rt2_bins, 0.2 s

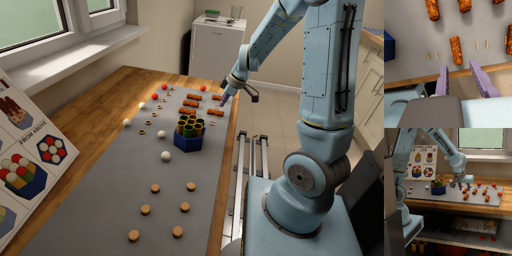R 323 -304 87, 32 -2 -95, 1 -100 2, 39. Base. Camera 291 450 495, 15 -80 -59, -97 -24 8

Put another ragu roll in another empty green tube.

0 127 126 119 130 114 126 118 128 128 128
